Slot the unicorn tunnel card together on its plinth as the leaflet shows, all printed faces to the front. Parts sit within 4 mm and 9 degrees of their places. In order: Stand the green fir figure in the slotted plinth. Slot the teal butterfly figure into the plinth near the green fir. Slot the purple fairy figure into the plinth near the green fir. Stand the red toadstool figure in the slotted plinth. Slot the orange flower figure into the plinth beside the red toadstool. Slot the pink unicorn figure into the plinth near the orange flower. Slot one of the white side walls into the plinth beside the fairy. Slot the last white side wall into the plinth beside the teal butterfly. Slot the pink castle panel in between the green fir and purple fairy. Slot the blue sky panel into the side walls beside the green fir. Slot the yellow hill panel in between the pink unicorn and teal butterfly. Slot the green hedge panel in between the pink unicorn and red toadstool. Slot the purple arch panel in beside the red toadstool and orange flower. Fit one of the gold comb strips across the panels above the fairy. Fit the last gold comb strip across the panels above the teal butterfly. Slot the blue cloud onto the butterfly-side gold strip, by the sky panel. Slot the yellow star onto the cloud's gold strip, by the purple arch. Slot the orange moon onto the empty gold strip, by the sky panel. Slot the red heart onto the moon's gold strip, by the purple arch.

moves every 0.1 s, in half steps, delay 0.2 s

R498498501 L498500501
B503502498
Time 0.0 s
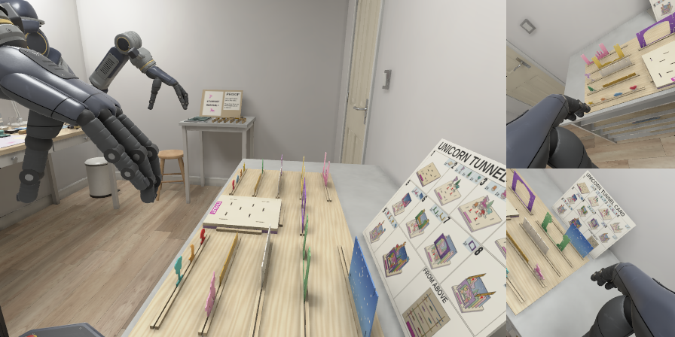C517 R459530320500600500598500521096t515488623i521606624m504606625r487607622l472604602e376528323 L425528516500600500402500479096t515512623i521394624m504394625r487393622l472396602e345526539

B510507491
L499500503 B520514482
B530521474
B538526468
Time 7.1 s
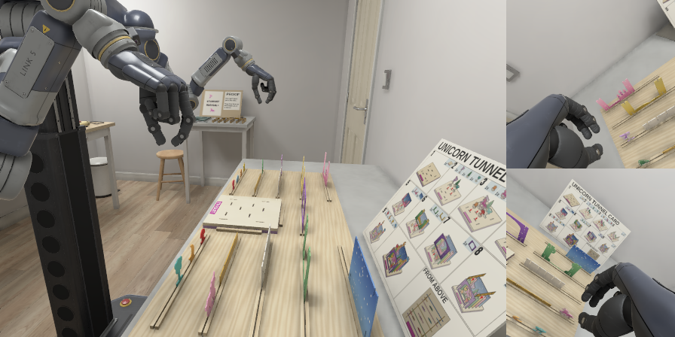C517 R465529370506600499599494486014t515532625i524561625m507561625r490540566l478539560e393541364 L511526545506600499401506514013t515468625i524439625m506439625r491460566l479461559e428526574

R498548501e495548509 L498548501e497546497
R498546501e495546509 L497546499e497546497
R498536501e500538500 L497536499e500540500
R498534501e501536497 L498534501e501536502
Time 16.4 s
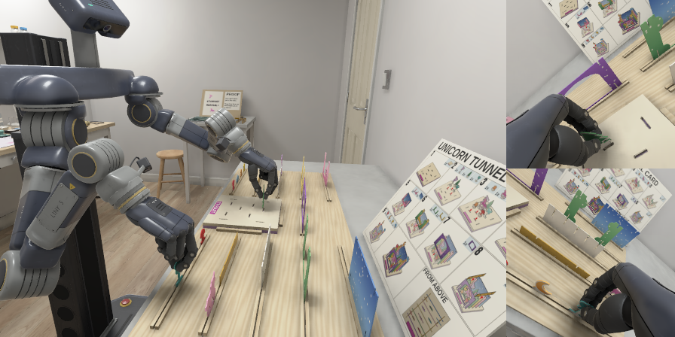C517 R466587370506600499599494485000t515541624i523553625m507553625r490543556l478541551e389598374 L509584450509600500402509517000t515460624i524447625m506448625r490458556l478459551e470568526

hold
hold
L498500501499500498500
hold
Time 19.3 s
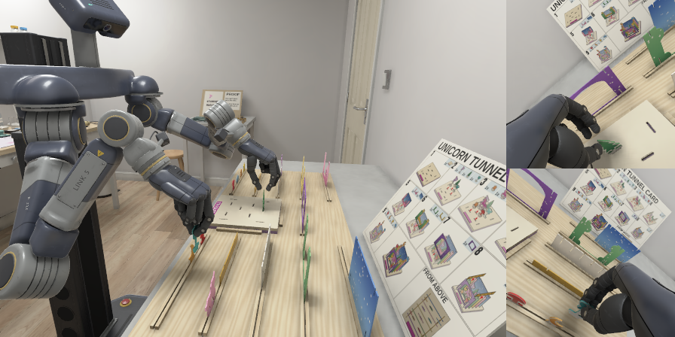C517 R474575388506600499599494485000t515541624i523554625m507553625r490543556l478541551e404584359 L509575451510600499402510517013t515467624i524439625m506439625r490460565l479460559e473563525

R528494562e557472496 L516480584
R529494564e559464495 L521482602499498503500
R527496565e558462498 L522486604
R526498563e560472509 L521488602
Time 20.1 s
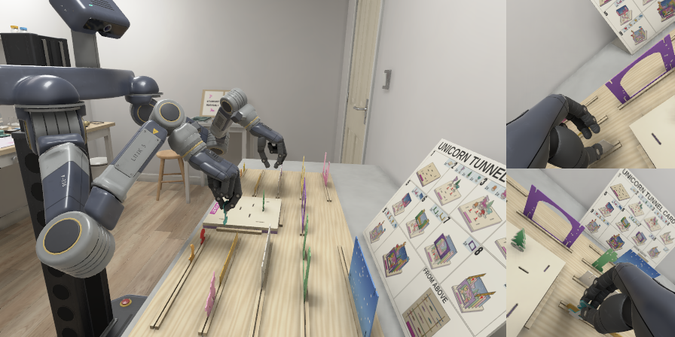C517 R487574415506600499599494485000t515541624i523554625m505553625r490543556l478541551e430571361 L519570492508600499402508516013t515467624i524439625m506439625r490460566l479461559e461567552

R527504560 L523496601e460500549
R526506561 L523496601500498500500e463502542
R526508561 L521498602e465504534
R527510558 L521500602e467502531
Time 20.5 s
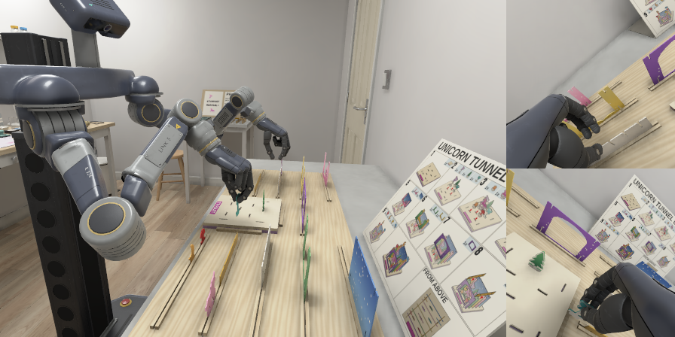C517 R493576428506600499599494485000t515541624i523554625m505553625r490543556l478541551e441568369 L523569512507600499401507515013t515467624i524439625m506439625r490460566l479461559e453568562

R525512555 L521500602501500502500e470498528
R516512537 L520506600501498502500e474498522
R505510517 L519510592500498500500e477500518
R500508504 L511510558
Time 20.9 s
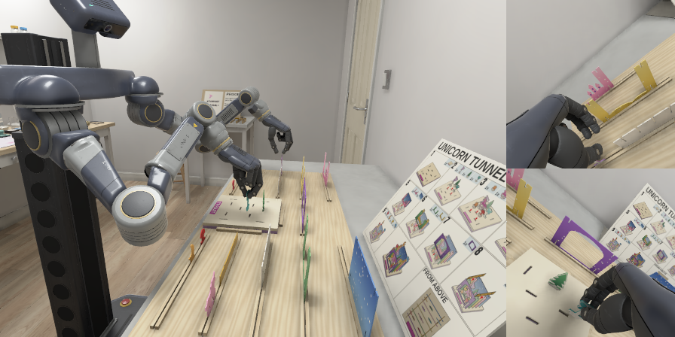C517 R499578439506600499599494485000t515541624i523554625m505553625r490543556l478541551e448566378 L529570535506600499401506514013t515467624i524439625m506439625r490460566l479461559e446568568

R499504498 L503506523
R498504496 L499504503
R497506497t500512496i499494498m500495497
hold
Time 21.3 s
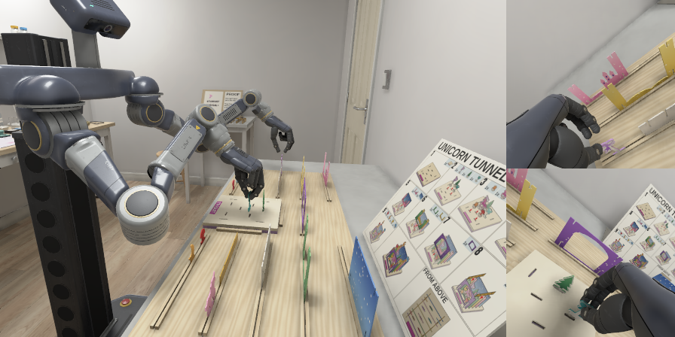C517 R499580440506600499599494485000t515541624i523554625m505553625r490543556l478541551e448567378 L530572543506600499401506514013t515467624i524439625m506439625r490460566l479461559e443569570

hold
hold
hold
hold
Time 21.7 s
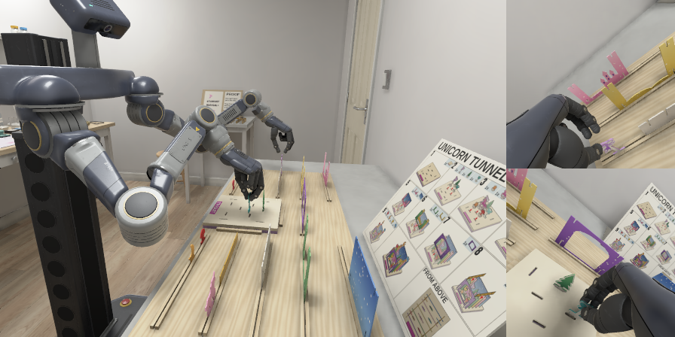C517 R499580440506600499599494485000t515541624i523554625m505553625r490543556l478541551e448567378 L530572543506600499401506514013t515467624i524439625m506439625r490460566l479461559e443569570

L498498496
L498498494
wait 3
R499504498504496498500 L497520499
R499510498505492496500 L498540501
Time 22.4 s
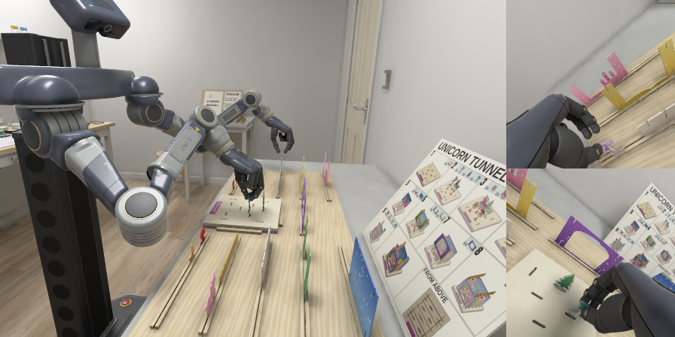C517 R499580440506600499599494485000t515541624i523554625m505553625r490543556l478541551e448567378 L530572542506600499401506514013t515467624i524439625m506439625r490460566l479461559e443569570

R497510499503494497500 L498540501
R497506499 L497528499500500500500
R498502501 L497514499
hold
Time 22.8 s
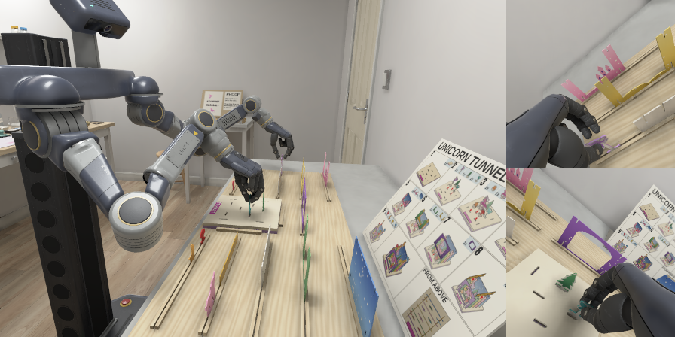C517 R499582440508600501599492489000t515541624i523554625m505553625r490543556l478541551e445570376 L530581542506600499401506514013t515467624i524439625m506439625r490460566l479461559e440574568

R497500499
hold
hold
hold
Lt500496500i500504500m500505500
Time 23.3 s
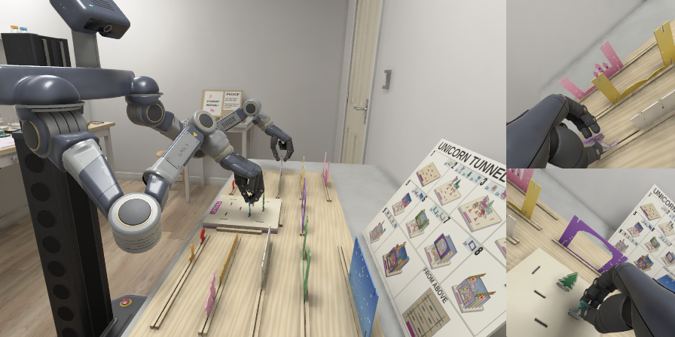C517 R499583440508600501599492489000t515541624i523554625m505553625r490543556l478541551e445570376 L530581543506600499401506514013t515467624i524440625m506439625r490460566l479461559e440574568

R497502499
R497506499 Lt500496500i500504500m500505500
R497508499 Lt500496500i500504500m500505500
R497508499e496500495 Lt500496500i500504500m500505500
R499508498 Lt500496500i500504500
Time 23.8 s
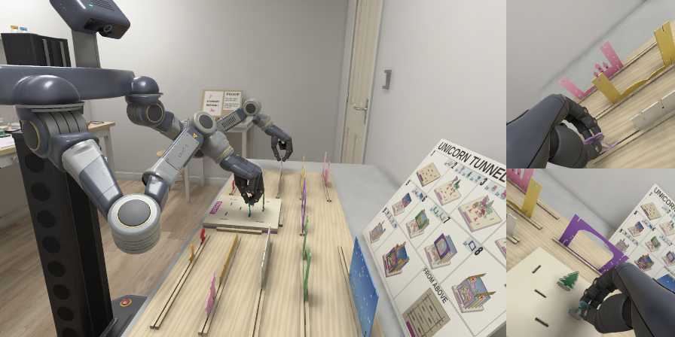C517 R499584440508600501599492489000t515541624i523554625m505553625r490543556l478541551e444571376 L530581543506600499401506514003t515462624i524444625m506445626r490460566l479461559e440574568

Lt500498499i499500500m500502499
Lt501494498i499501499m500503498r500500499
Lt501489496i498504498m500506497r500500497l500500497
Lt501488495i499505498m500506496l501500497
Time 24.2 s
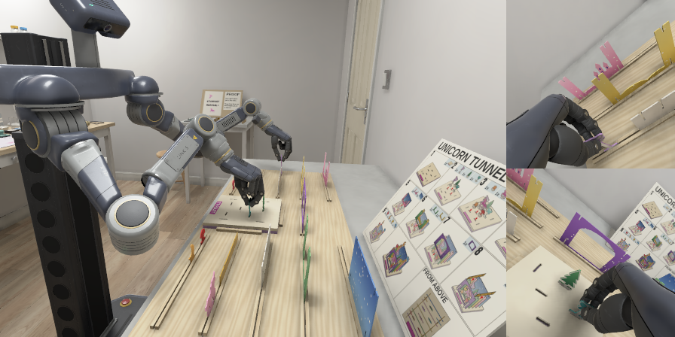C517 R499585440508600501599492489000t515541624i523554625m505553625r490543556l478541551e444571376 L530581543506600499401506514000t515461624i524446625m506447626r490460566l479461559e440574568

Rt500509497i499495498m500496498 Lm499507496r500500497
Rt500503499i500498499m500498499 Lt501489496r500500497l501499498
Rt500499500i500501500m500501500 Lr500500497l500500498
Rt500498500i500502500m500502500 Lr500500497l500500498
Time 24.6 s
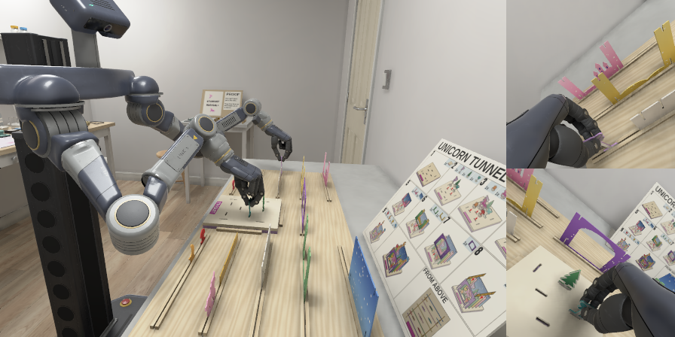C517 R499585440508600501599492489000t515541624i524554625m506553625r490543556l478541551e444571376 L530581543506600499401506514000t515460624i523447625m506447625r490460562l479460556e440574568

Rt500497500i500504500m500503500 Lr500500497l500500498
R497500499t500496500i500504500m500504500
Rt500494500i500505500m500505500r500498504l500500503 Lr500499498l500499498
Rl500499503
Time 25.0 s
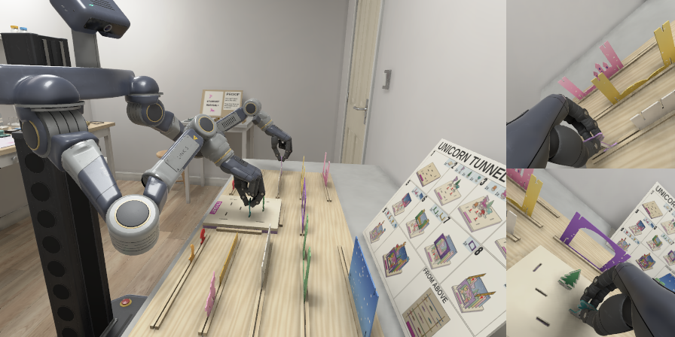C517 R499585440508600501599492489005t515537625i524558625m506557625r490543556l478541551e444571376 L530581543506600499401506514000t515460624i523447625m506447625r491460558l479460553e440574568

Rr500498507l501498506
Rm501501500r500500504l501499503 Lr499499499l500499499
Rr500500502l500500503 L497494499
R497496499r500500502l500500502 L497480499
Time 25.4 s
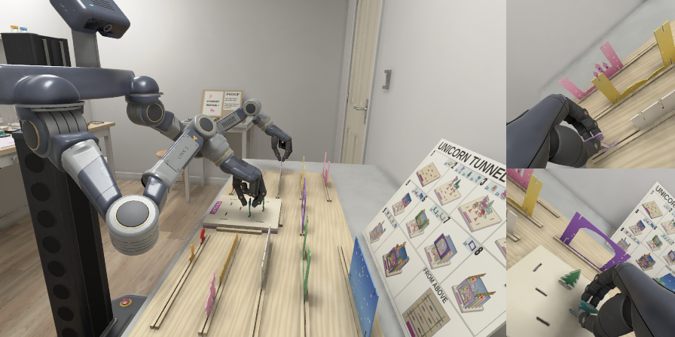C517 R499585440508600501599492489013t515533624i524561625m506560625r490541562l479540556e444571376 L530581543506600499401506514000t515460624i523447625m506447625r490459557l478459551e440574568

R497490499 L497464499t500489496r500499499
R497478499r500500502 L497448497
R497470499r500500502l500500501 L498438494e524458511
R497472499 L494446485
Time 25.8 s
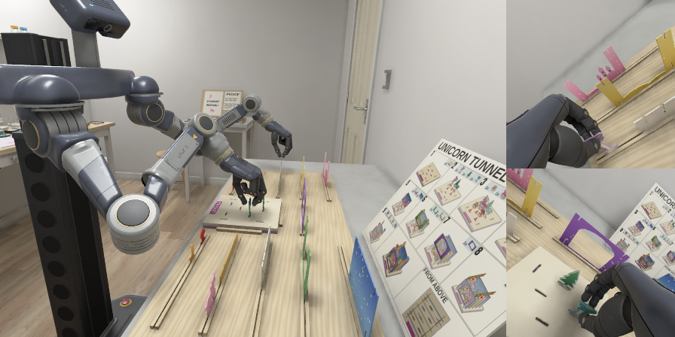C517 R499583440508600501599492489013t515533624i524561625m507561625r490541564l478540558e445570376 L530574543506600499401506514000t515460624i524447625m506448625r490458556l478458551e443571569

R497480497 L488460471
R492486490 L479468444
R483486479 L471472421
R465488458500502500500 L468480407e529490481
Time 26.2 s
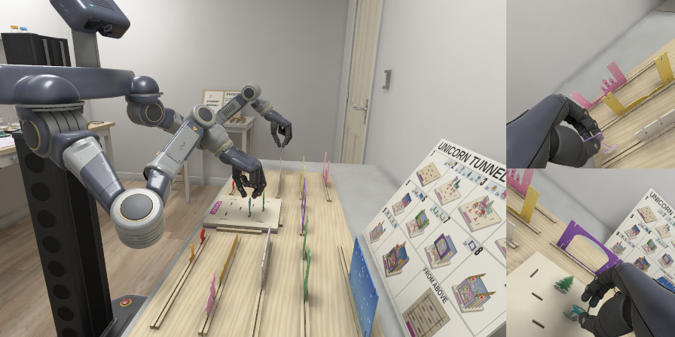C517 R498578439508600501599492489013t515533624i524561625m507561625r490541566l478540559e446567376 L528565536506600499401506514000t515460624i524447625m506448625r490458556l478458551e447565569

R447492440 L466488404e530490479
R440500430499502503500 L465496402e532494473
R440506430e436520451 L465500402
R439510432e426522453 L467504405
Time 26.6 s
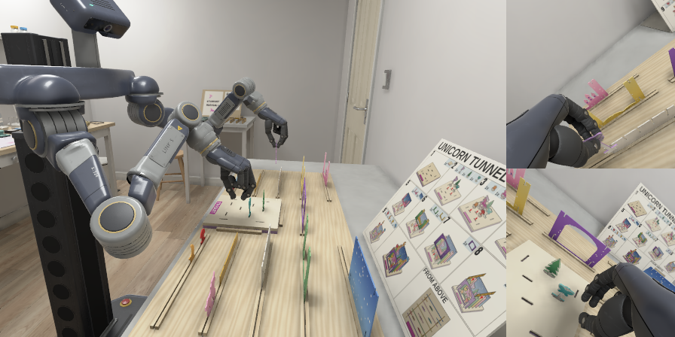C517 R488577427508600501599492488013t515533624i524561625m507561625r490541566l478540559e438571368 L521562515506600499401506514000t515460624i524447625m506448625r490458556l478458551e454563565

R439514432498502501500 L467506405
R442522435 L467508405
R450526443499502503500 L467510405
R467520464 L465514406e535494444
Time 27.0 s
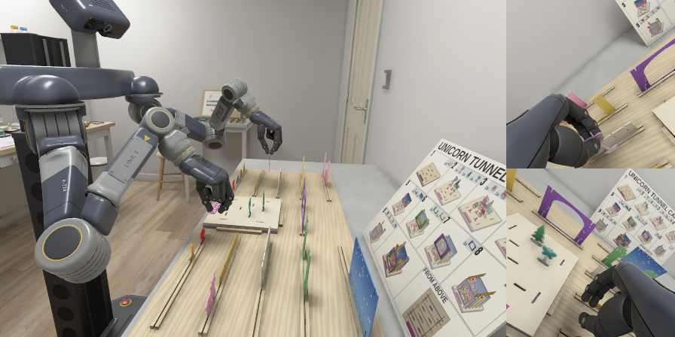C517 R474581411507600500599493486013t515533624i524561625m507561625r490541566l478540559e418578359 L513564491506600499401506514000t515460624i524447625m506448625r490458556l478458551e462562555

R485514485 L466516408e534492440
R496508495498500501500 L468518409e532494437
R499504498 L468522409e528496432
L469526415e519502436
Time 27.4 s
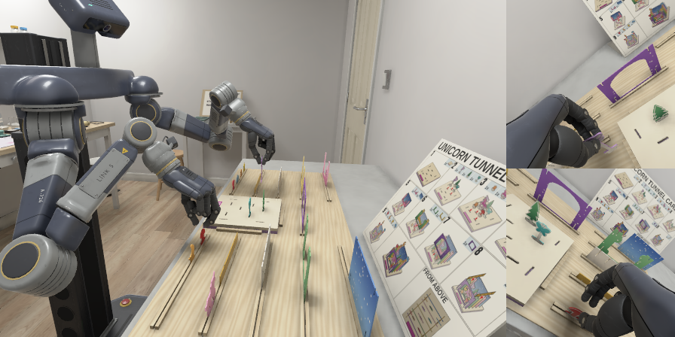C517 R471584407506600500599494486013t515533624i524561625m507561625r490541566l478540559e408582358 L507567473506600499401506514000t515460624i524447625m506448625r490458556l478458551e470561542

L472526429e512506445
L482520458
L494510485
L497506499
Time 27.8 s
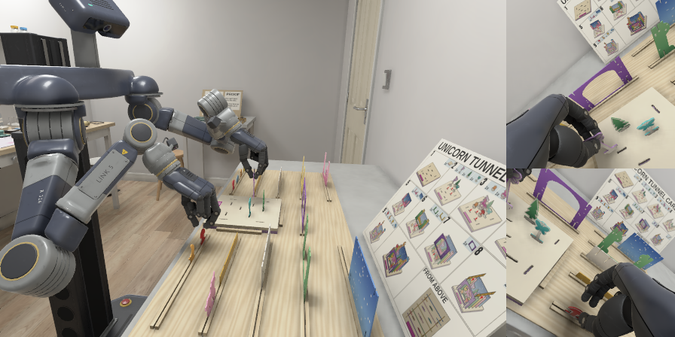C517 R471584407506600500599494486013t515533624i524561625m507561625r490541566l478540559e408582358 L501573457506600500401506514000t515460624i524447625m506448625r490458556l478458551e473561530

L499506503
L499504503
hold
hold
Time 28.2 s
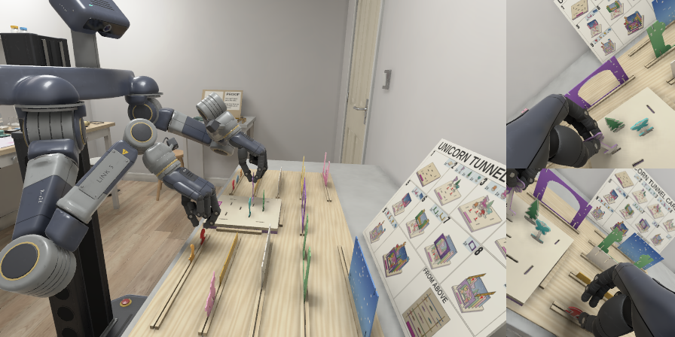C517 R471584407506600500599494486013t515533624i524561625m507561625r490541566l478540559e408582358 L501574457506600499401506514000t515460624i524447625m506448625r490458556l478458551e472562530

hold
hold
hold
R497498503 L498500505
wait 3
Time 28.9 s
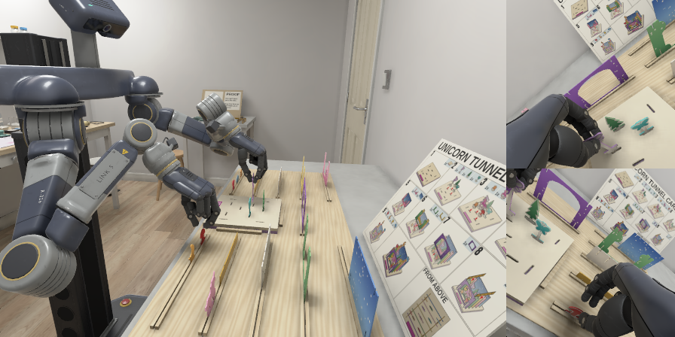C517 R471584407506600500599494486013t515533624i524561625m507561625r490541566l478540559e408582358 L501574457506600499401506514000t515460624i524447625m506448625r490458556l478458551e472563530

R499518503 L500504500497504499500
R499534503e473514507 L502508499496508500500
R499532503e472512505 L501510502496506502500
R498522501 L499508503
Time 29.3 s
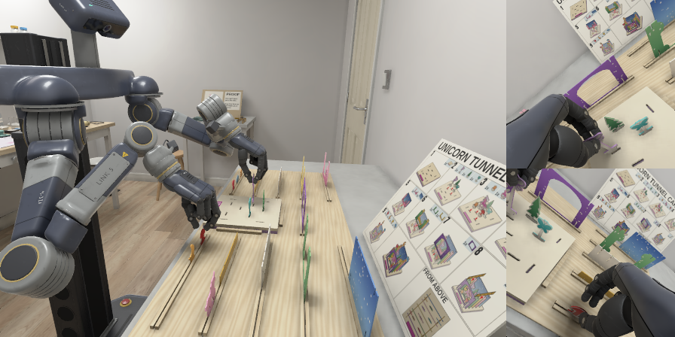C517 R471589407506600499599494486013t515533624i524561625m507561625r490541566l478540559e405584359 L502576457506600497402506518000t515460624i524447625m506448625r490458556l478458551e471564532

R498512501 Lt500489496m500506497r500499500
L498500501
hold
hold
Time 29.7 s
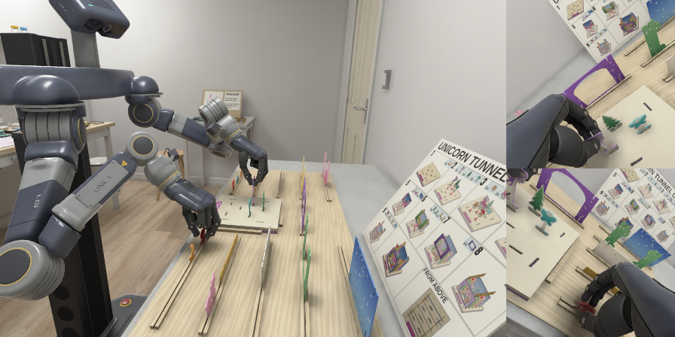C517 R471591407506600500599494486013t515533624i524561625m507561625r490541566l478540559e402585359 L502577457505600497402506518000t515460624i524447625m506448625r490457556l478458551e471565532

Rt500505500i500495500m500495500 L498500501
L498504501
Rt500505500i500495500m500495500 L498508501
Rt500505500i500494500m500495500 L499508503
Rt500505500i500495500m500495500 L498508501
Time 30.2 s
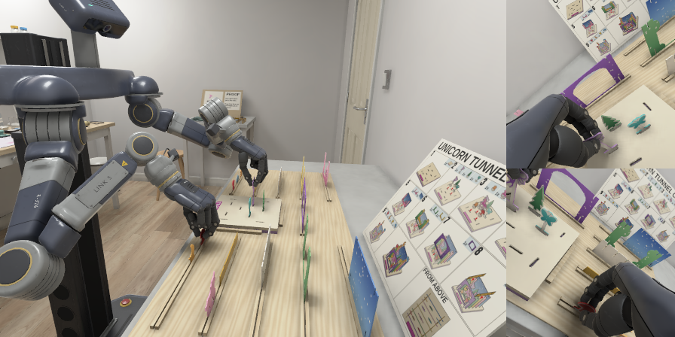C517 R471591407506600500599494486003t515538625i524556626m507555625r490541566l478540559e402585359 L502578457505600497402506518000t515460624i524447625m506448625r490457556l478458551e470566533

Rm500498500 L498506501
Rt501506498i499498499m499498499 L498504501
Rt501510496i498496498m499496497r500500497l501500498
Rt502513494i498494497m499494496
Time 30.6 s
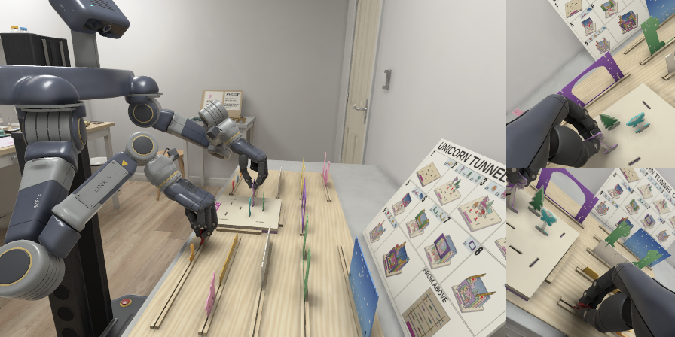C517 R471591407506600500599494486000t515540625i524553626m506553626r490541566l478540559e402585359 L502579457505600497402506518000t515460624i524447625m506448625r490457556l478458551e470567533

Rt502512495r500500497l501501497
Rt502513495i499493497m500493497r499500497 Lt500492497i499503499m500504498
Ri499493498l500500498 Lt500497499i500501499m500501499
Rr500500497l500500498 Lt500501500i500499500m500499500
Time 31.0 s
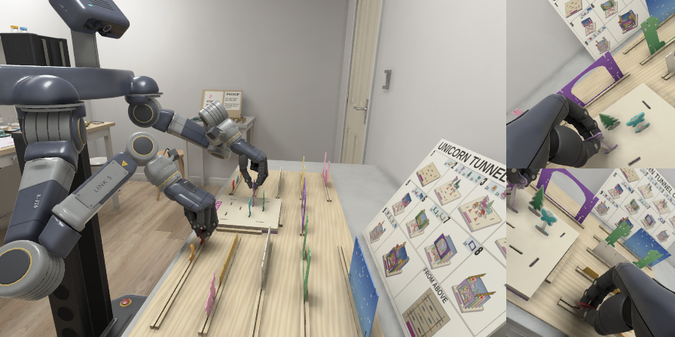C517 R471591407506600500599494486000t515540624i524553625m507553625r490541561l479540556e402585359 L502579457505600497402506518000t515460624i523447625m506448625r490457556l478458551e470567533

Lt500502500i500498500m500498500
Rm499494497r500501497l500501498 Lt500503500i500497500m500497500
Lt500504500i500496500m500496500
Rr500501498l500501498 Lt500504500i500495500m500494500r500502503l500502504
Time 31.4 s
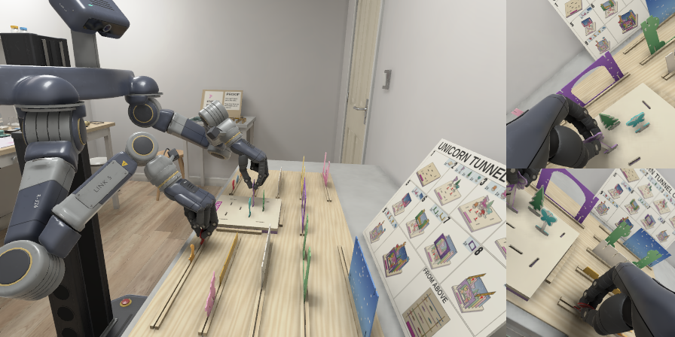C517 R471591407506600500599494486000t515540624i524552626m507553625r490541559l479541554e402585359 L502579457505600497402506518002t515462624i524445625m506445625r490457556l478458551e470567533

Lr500501503l500501503
Rt501513496r500501498l500500498 Lt500502500r500502506l501502506
Li500499501r500500504l501501504
Lt500501501r500500504l500500503
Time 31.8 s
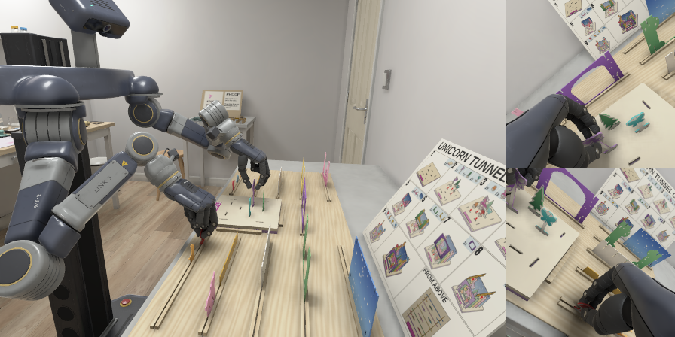C517 R471591407506600500599494486000t515540624i524552626m507553625r490542557l478542551e402585359 L502579457505600497402506518012t515466624i524440625m506440625r490459560l478460555e470567533

L498496501r500500502l500500502
L498490501r500500502
L498478501
R498496501 L497468503r500501501l500500501
